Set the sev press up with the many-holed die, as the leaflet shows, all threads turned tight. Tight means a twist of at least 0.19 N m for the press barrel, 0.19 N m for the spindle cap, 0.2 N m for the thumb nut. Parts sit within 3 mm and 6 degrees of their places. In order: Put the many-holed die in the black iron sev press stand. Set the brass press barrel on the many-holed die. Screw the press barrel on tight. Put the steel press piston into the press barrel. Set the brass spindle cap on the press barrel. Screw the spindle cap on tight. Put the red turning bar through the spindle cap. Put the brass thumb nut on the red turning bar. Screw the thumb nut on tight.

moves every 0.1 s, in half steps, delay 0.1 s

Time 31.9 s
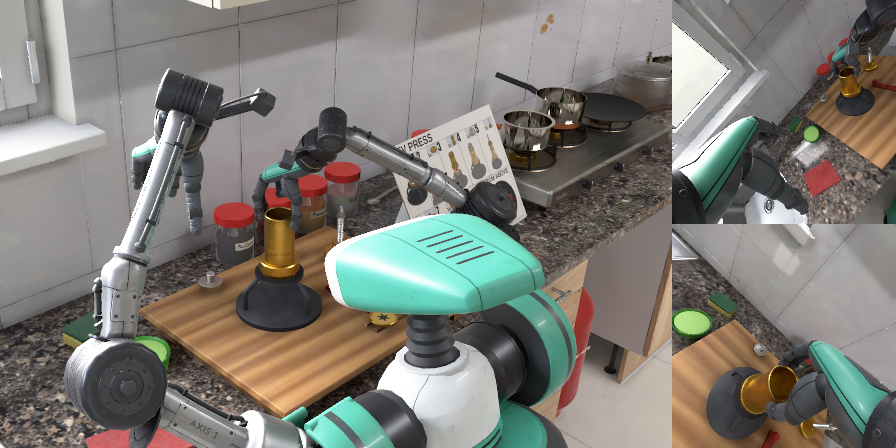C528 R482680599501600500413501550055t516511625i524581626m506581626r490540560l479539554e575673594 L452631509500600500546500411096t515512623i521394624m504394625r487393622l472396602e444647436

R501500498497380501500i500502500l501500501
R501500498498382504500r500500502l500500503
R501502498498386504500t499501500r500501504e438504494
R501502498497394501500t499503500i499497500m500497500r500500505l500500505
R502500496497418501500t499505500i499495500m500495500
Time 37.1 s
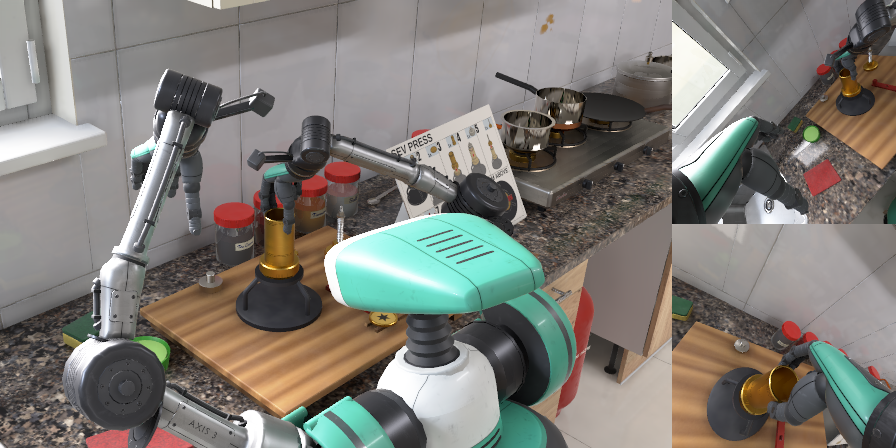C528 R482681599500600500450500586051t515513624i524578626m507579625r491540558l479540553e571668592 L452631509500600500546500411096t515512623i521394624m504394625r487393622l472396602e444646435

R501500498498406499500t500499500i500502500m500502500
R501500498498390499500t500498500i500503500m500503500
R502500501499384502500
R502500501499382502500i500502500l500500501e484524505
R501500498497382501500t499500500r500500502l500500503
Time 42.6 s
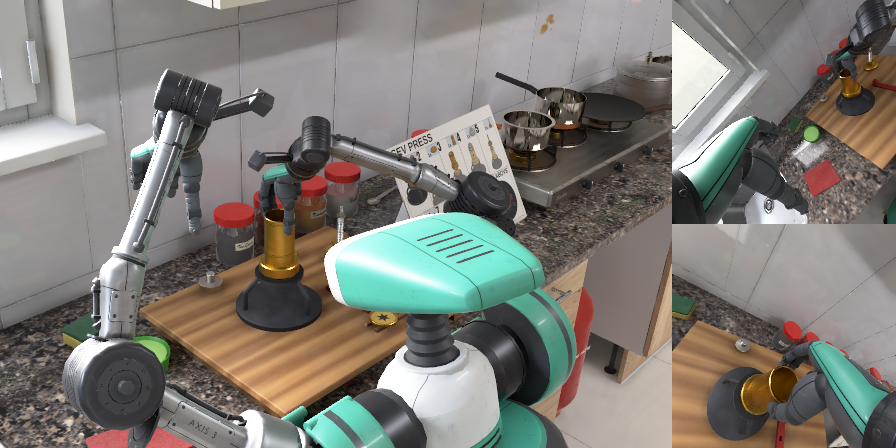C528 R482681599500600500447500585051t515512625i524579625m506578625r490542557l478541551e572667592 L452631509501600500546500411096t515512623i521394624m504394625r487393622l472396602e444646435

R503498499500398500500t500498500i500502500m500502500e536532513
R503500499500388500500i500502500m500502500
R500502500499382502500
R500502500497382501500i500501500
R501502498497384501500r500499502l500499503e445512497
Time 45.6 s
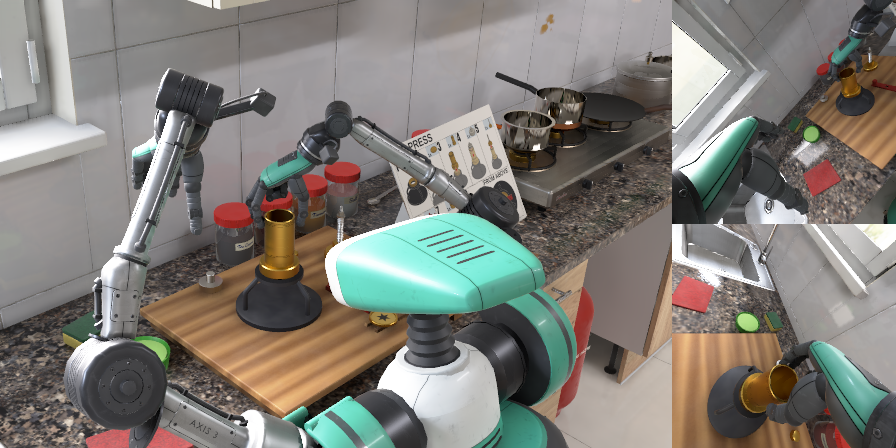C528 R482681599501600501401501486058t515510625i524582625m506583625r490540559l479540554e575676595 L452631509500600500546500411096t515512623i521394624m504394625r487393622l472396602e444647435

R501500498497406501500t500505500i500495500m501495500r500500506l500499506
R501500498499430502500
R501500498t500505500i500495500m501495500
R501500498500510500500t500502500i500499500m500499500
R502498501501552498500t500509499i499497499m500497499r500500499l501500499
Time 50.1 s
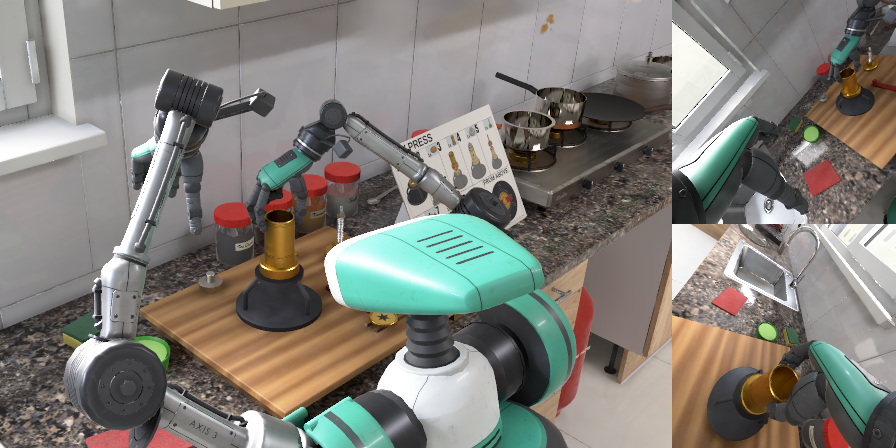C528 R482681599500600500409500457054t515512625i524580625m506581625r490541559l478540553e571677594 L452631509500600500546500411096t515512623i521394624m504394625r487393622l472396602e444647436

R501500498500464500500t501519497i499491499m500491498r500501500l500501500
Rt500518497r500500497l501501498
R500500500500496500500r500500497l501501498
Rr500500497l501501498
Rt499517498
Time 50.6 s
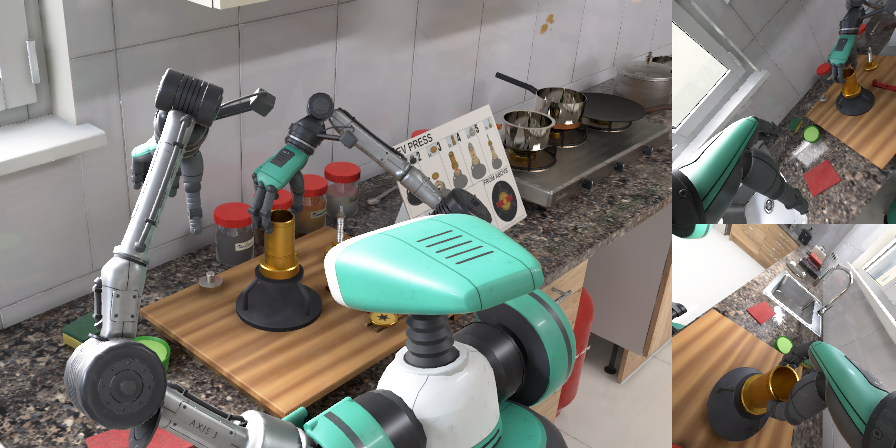C528 R482681599499600500426500433050t516514624i524579625m506579625r490541560l479540555e564676593 L452631509500600500546500411096t515512623i521394624m504394625r487393622l472396602e444647436

R500500500501502498500t500526495i499488498m500488497l500500498
R501500498501508498500t501532492i499484497m500485496r499501498l500500498
R501500498500516500500t501533492
R500500500500522500500
R500500500500526500500t503533492i498484498m500484496r500501499l500501499
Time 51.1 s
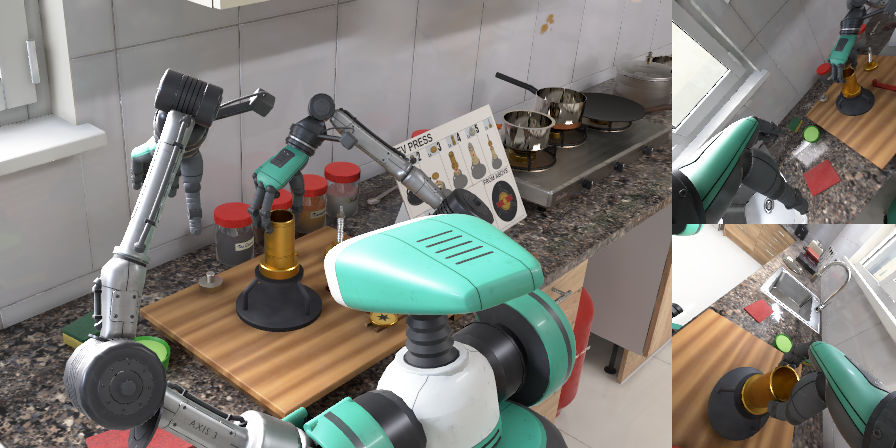C528 R482681598500600500422500437049t514515624i524578625m506579625r490542557l479541552e565677593 L452631509500600500546500411096t515512623i521394624m504394625r487393622l472396602e444647436

R500500500500530500500
R500500500500530500500e528496504
R500500500500530500500
R500500500500530500500
R499500502500532500500
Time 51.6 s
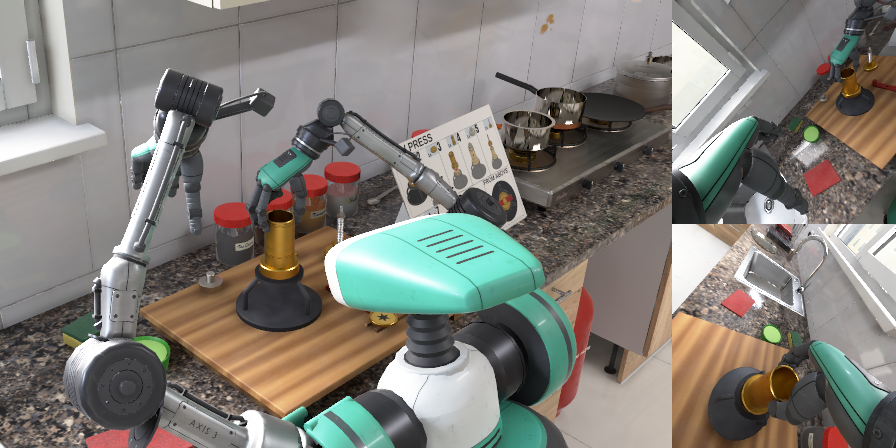C528 R482681598500600500408500460049t514514624i524578625m507579625r490543556l478542551e572676594 L452631509500600500546500411096t515512623i521394624m504394625r487393622l472396602e444646435

R499500502500532500500
R500500500500530500500t504534491m499484496
R500500500500530500500
R499500502500530500500
R499500502502530501500
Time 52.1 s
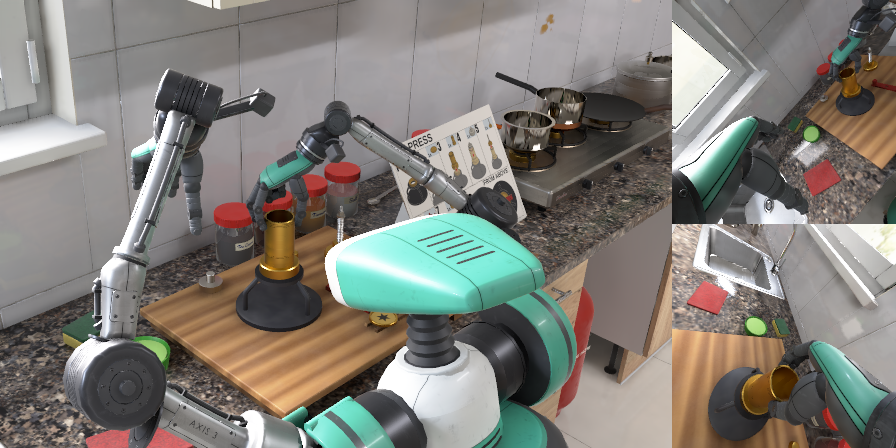C528 R482681598500600499401500488049t514515624i524578625m506579625r490543556l478542551e576676595 L452631509500600500546500411096t515512623i521394624m504394625r487393622l472396602e444647435

R500500500503532499500
R499500502500532500500e513486498
R499500502500530500500
R500500500500530500500
R499500502500530500500
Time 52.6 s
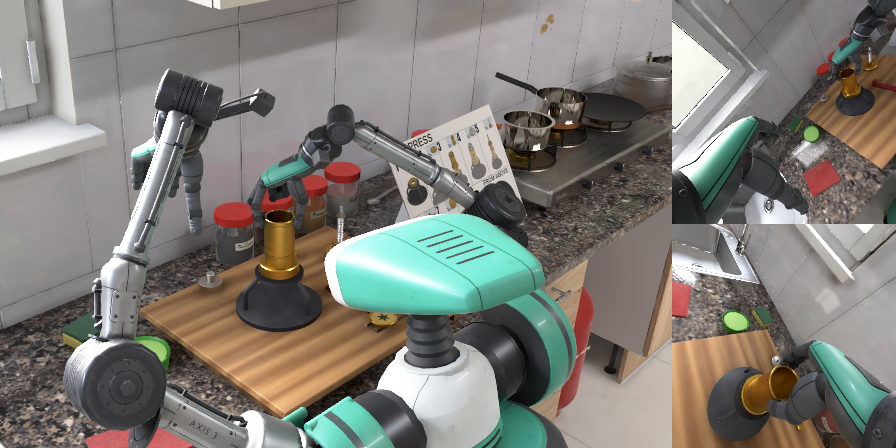C528 R482681598500600500401500517049t516515624i524578625m506579625r490543556l478542551e580674594 L452631509500600500546500411096t515512623i521394624m504394625r487393622l472396602e444647435

R499500502501530498500
R499500502501532498500
R499500502500532500500t505533492i498484497
R499500502500532500500
R499500502500532500500
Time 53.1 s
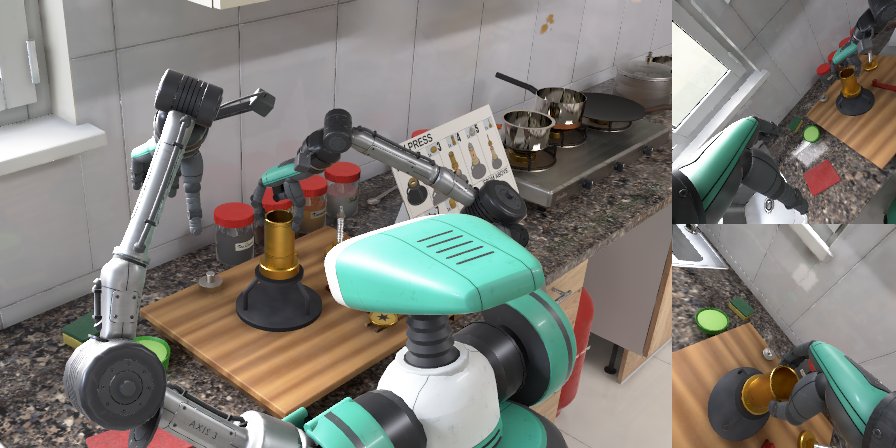C528 R482681598500600500410500544049t513515624i524578625m506579625r490543556l478542551e579672594 L452631509500600500546500411096t515512623i521394624m504394625r487393622l472396602e444647435

R499498502501532498500
R501498503501528498500t508534491
R501500503500520500500
R501498503500514500500
R501498503500512500500
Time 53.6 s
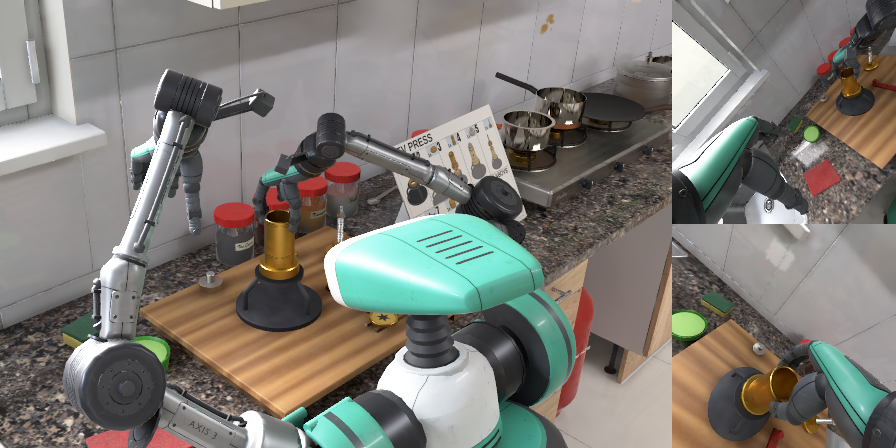C528 R482682598500600500423500564049t512514624i525577625m507579625r490543556l478542551e577670593 L452631509500600500546500411096t515512623i521394624m504394625r487393622l472396602e444647435

R501498503500512500500t510534491e496486495
R501498503500512500500
R500500500500498500500
Rt512534491
hold
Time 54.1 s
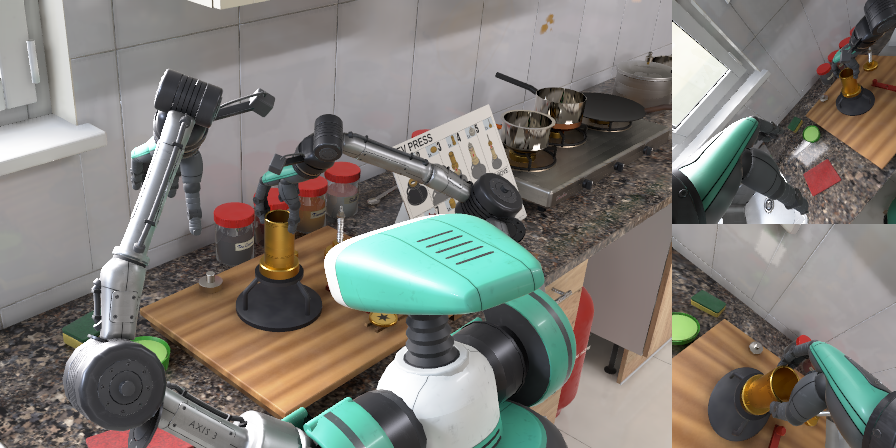C528 R481682598500600500427499568049t512515624i525577625m507579625r490543556l478542551e577668593 L452631509500600500546500411096t515512623i521394624m504394625r487393622l472396602e444647435

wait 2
Rt510528494i497488498m499487497
Rt504511499i499495499m499495499
Rt500499500i500501500m500501500
Rt500499500m500501500
Rt500499500i500502500m500502500
R502500501500502500500t501499500i500502500m500502500
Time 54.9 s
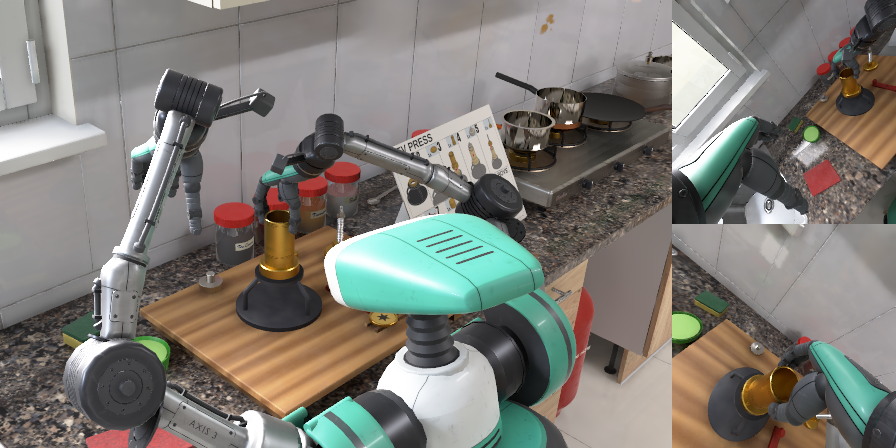C528 R481682598500600500426500567053t512512624i525579625m507581625r490543556l478542551e577669593 L452631509500600500546500411096t515512623i521394624m504394625r487393622l472396602e444647435

Rt501495500i500505500m500505500r500500501l500500501
Rt502491499i499509500m500508500r500500503l500498503
Rt502493500i499507500m500506500r500499503l501497504
Rt501498500m500502500r500498507l500499504
R501498498l500500502
R501488498t500502500r500500504l500500502
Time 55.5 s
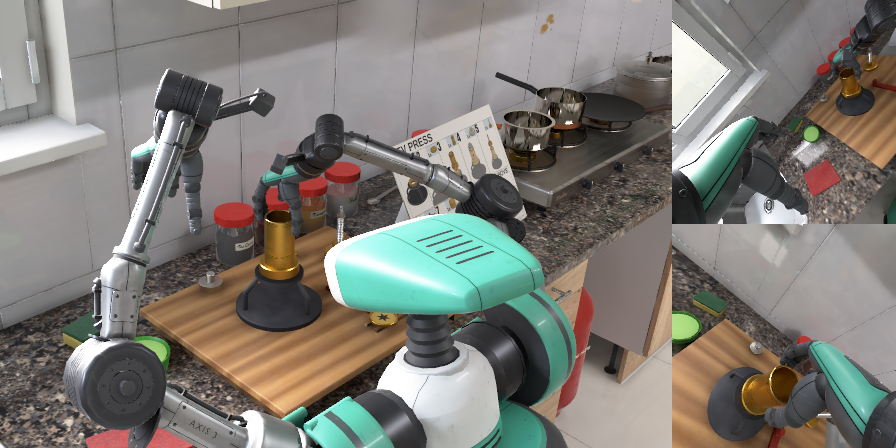C528 R482682598500600500427500568069t515504624i524587625m507589625r490541560l478540555e577669593 L452631509500600500546500411096t515512623i521394624m504394625r487393622l472396602e444647435

R500476500r500500502l500500502
R500462500r500500502
R499452497l500500502
R499454497
R500466500
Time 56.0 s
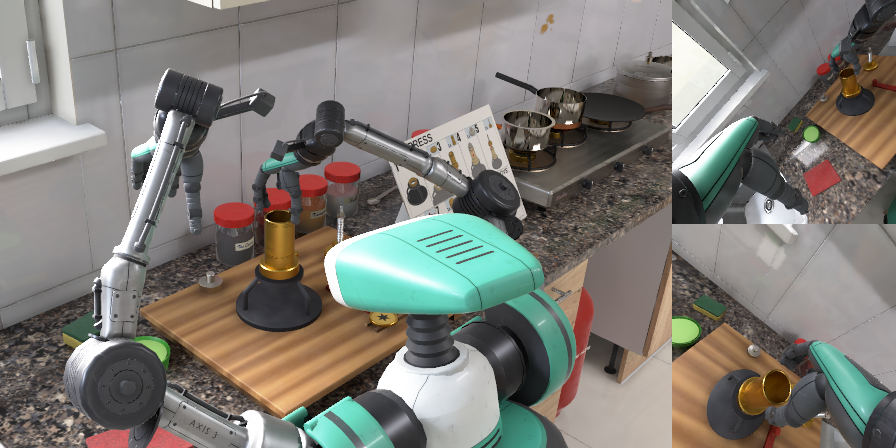C528 R482674598499600500427500568067t515506624i524588625m507588625r490540565l478540558e575666592 L452631509500600500546500411096t515512623i521394624m504394625r487393622l472396602e444647435

R502480501
Rl501499501
hold
hold
R485500503500508500500t500505500i500495500m499495500
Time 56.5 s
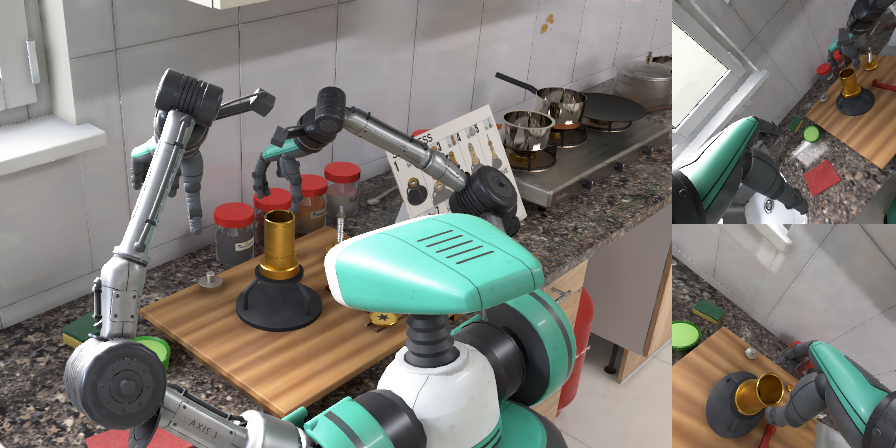C528 R482669598500600500427500568067t515506624i524588625m507588625r490540566l479539560e573664591 L452631509500600500546500411096t515512623i521394624m504394625r487393622l472396602e444647435

R467500510500518500500t500511500i500489500m499489500
R447494514500532500500t500512500i500488500m500488500
R432496516500542500500t500511500i500488500m500488500
R430530517500550500500t500510500i500495500m500495500
R433574518501556498500t500502500i500495500m500495500
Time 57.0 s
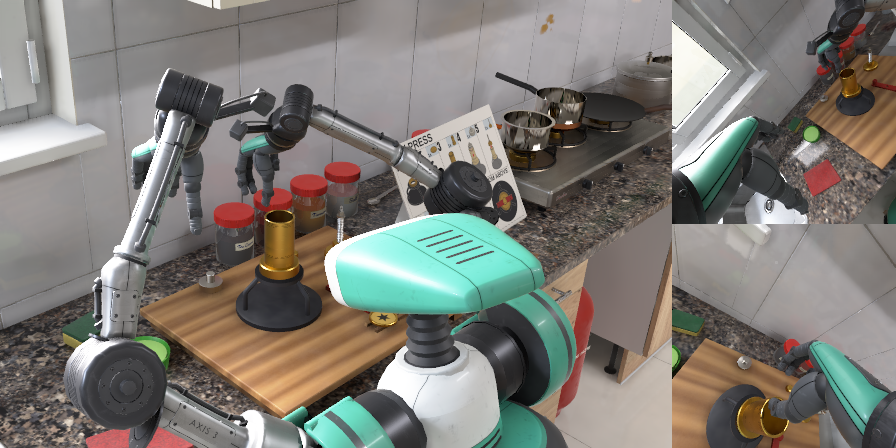C528 R469669602500600499447500585040t515519624i524574625m506574625r490540566l479539560e561660587 L452631509500600500546500411096t515512623i521394624m504394625r487393622l472396602e444647435

R442602523503556499500t500502500i500497500m500496500e432522479
R450610525502552501500t500501500i500498500m500498500e440528481
R452610526502548501500t501512498i499494499m500495498r500500499l500500499
R452604526502544501500t500501500i500499500m500499500r500500501l501500500
R454590525502538501500t501510498i499494499m500494499r500500499l500500499
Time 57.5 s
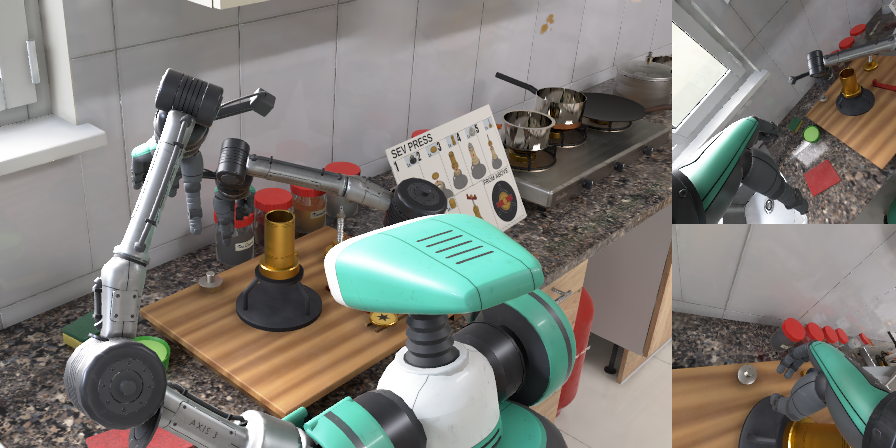C528 R455697609500600499492501600026t515527624i524568625m506568624r490540565l479539559e542666581 L452631509500600500546500411096t515512623i521394624m504394625r487393622l472396602e444647436

R460574524502530501500t500496501i500502501m500502501r500500501l500500501
R473554517500520500500
R484536509500512500500m500503501
R494516503i500501500
hold
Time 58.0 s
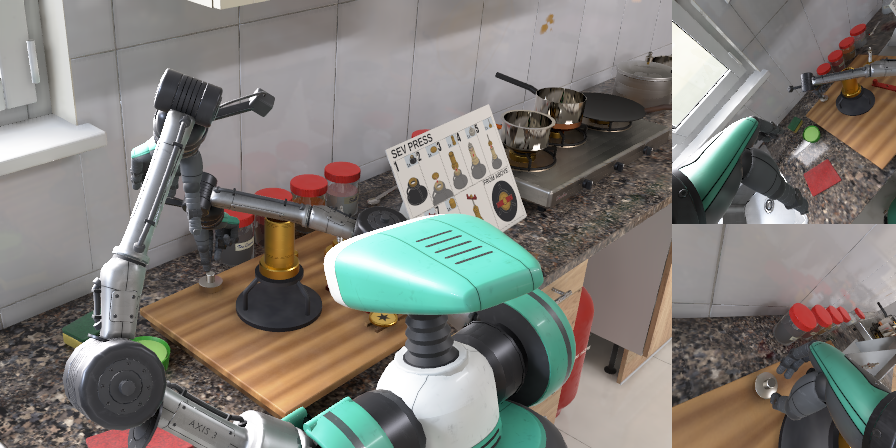C528 R446712613500600499514501599029t515525624i524569626m506569625r490540566l479539560e527676571 L452631509500600500546500411096t515512623i521394624m504394625r487393622l472396602e444647436

hold
hold
R500500500
R499504502
R499510506
R498518508
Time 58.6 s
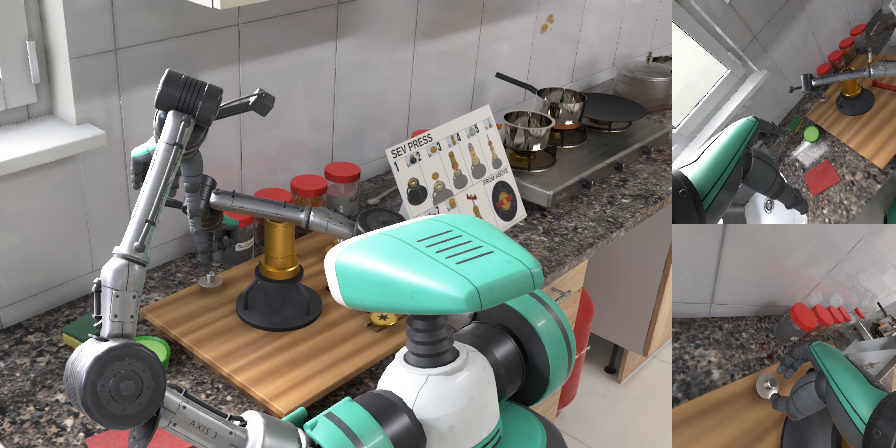C528 R446713613500600500513500599030t515524625i523569626m506569625r490540566l479539560e526676571 L452631509500600500546500411096t515512623i521394624m504394625r487393622l472396602e444647436

R497530505
R497534501
R500526500
R502514501t500506500i500494500m500495500
R502506501
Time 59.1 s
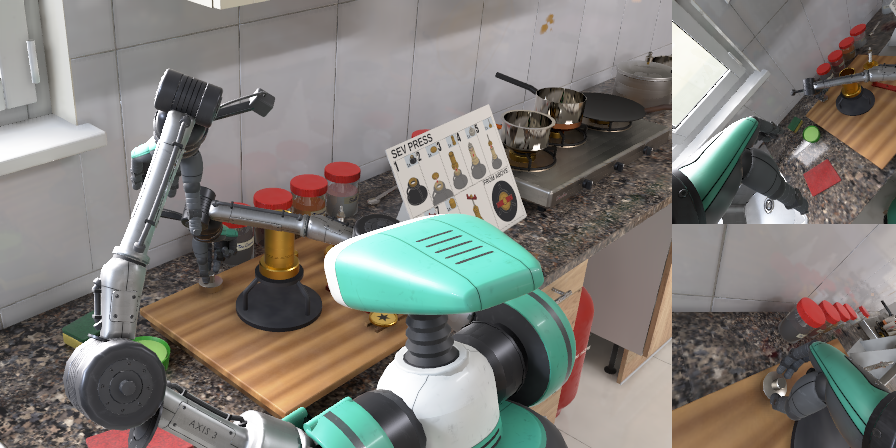C528 R446720615500600500513500599030t515524625i523569626m506569625r490540566l479539560e526680571 L452631509500600500546500411096t515512623i521394624m504394625r487393622l472396602e444647436

Ri500494500m500494500
Rt500505500i500494500m500494500
Rt500504500i500494500m500494500
Rt500505500i500494500m500494500
Rt500503500i500493500m500500499
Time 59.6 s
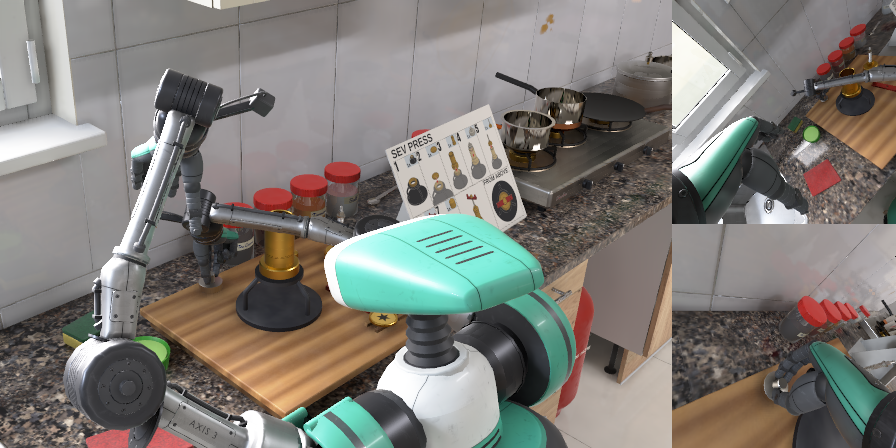C528 R446721615500600500513500599014t515532625i524560626m506561626r490540566l479539560e526680572 L452631509500600500546500411096t515512623i521394624m504394625r487393622l472396602e444647436

Rt500504499i500497499m500498499r500500499l500500499
Rt500509497i499496498m500496498r500500498l500500498
Rt501512496i498495497m500493498r500500497l501500497
Rt501510497i499496498m500495498r500500497
Rt501509497r500500497l501501497
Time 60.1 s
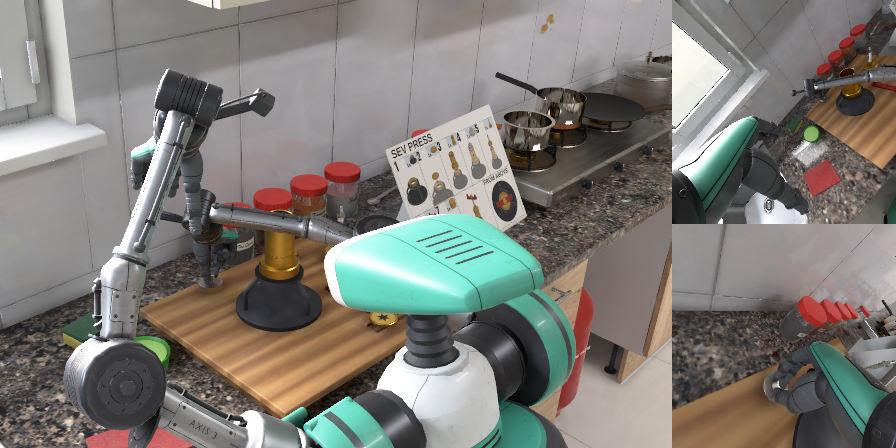C528 R446721615500600500513500599010t515533624i524558626m506560626r490540565l479539558e526680572 L452631509500600500546500411096t515512623i521394624m504394625r487393622l472396602e444647436

Rr500500497
Rr500500497l500500498
Rr500500497l500500498
R501494498
R503484499t501510497i499495498r500501497l500501498
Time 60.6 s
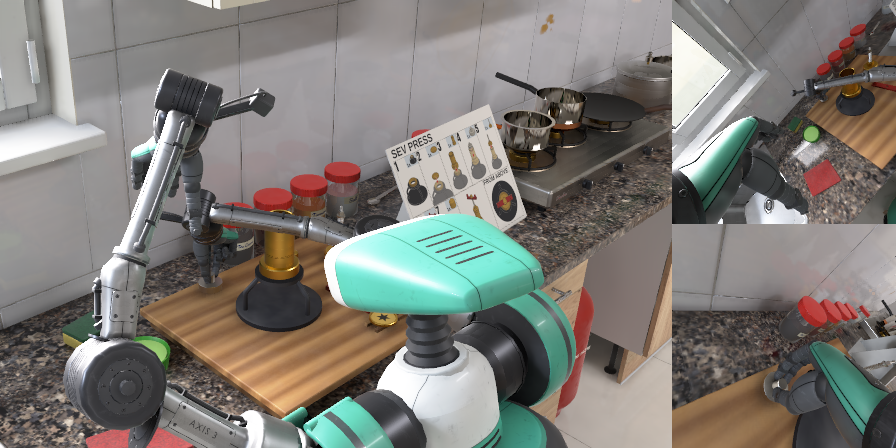C528 R446721615500600500513500599010t515533624i524558625m507559625r490540560l479540555e526680572 L452631509500600500546500411096t515512623i521394624m504394625r487393622l472396602e444647436

R506470497500498500500m499495498l500501498
R514454491500494500500e520470513
R524438486500486500500t501511497r499501498l500501498
R535422482500478500500t501512496i498494498m500494497
R541408483500468500500l500501499
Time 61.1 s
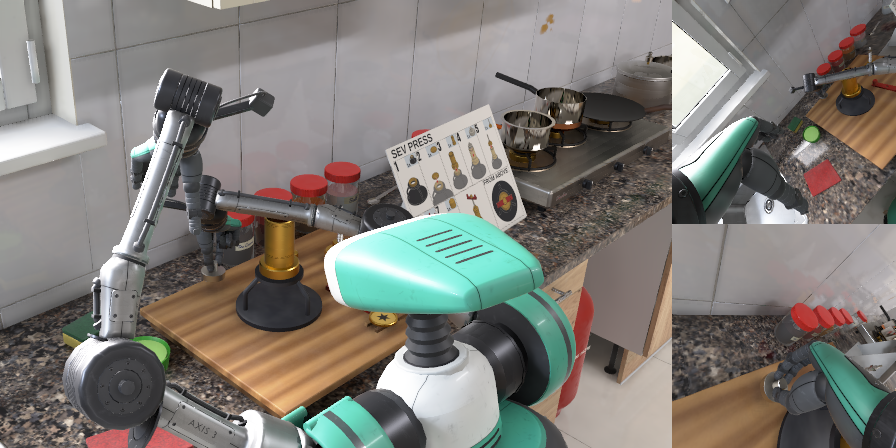C528 R449711613500600500508500600010t516534624i524557625m506559625r490541557l478541552e531675575 L452631509500600500546500411096t515512623i521394624m504394625r487393622l472396602e444646435

R543392484500454500500r500502499
R542384489498444499500e573452528
R541380495498436499500e571454520
R542384493499432502500
R549398490499430502500
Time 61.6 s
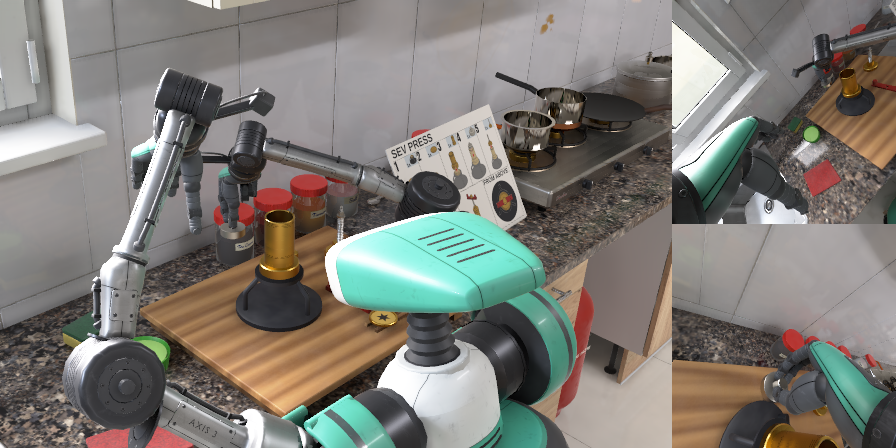C528 R460683610500600500465500594009t516534624i523558625m506559625r490543556l478542551e549663583 L452631509500600500546500411096t515512623i521394624m504394625r487393622l472396602e444646435

R556414485500432500500
R566436474498438499500
R568464466498448499500
R562494465500462500500
R546516473498476499500
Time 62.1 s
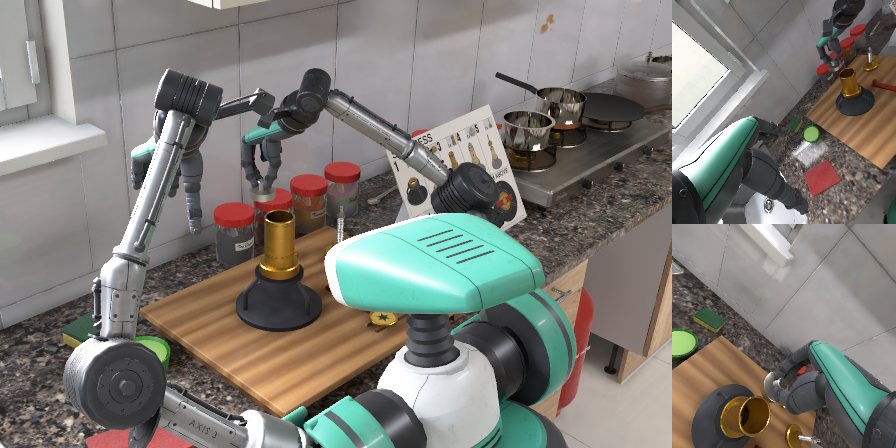C528 R475664604500600501419500558009t516534624i523558625m506559625r490543556l478542551e566662589 L452631509500600500546500411096t515512623i521394624m504394625r487393622l472396602e444647435

R527524483e535516510
R511520492498496499500e520506504
hold
R499500497
Rt499511497
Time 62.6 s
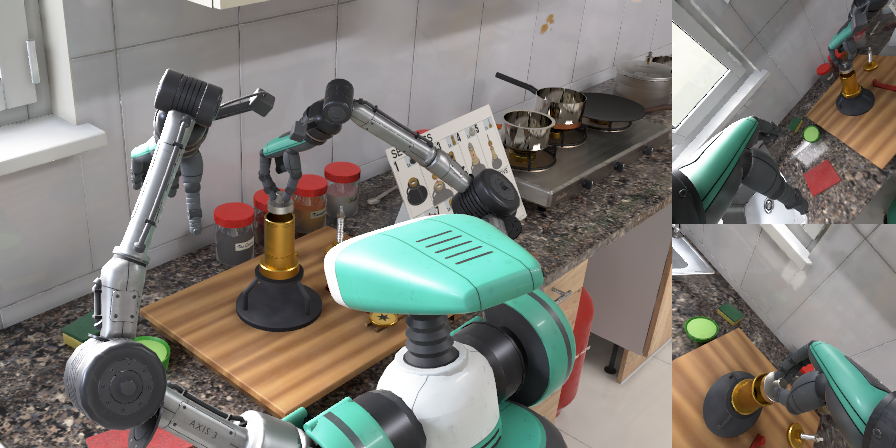C528 R482668600500600500412500548009t516534624i523558625m506559625r490543556l478542551e575665591 L452631509500600500546500411096t515512623i521394624m504394625r487393622l472396602e444647436

hold
R501502498
R501504494504500502500
R500506491506500506500
R501508494504500505500
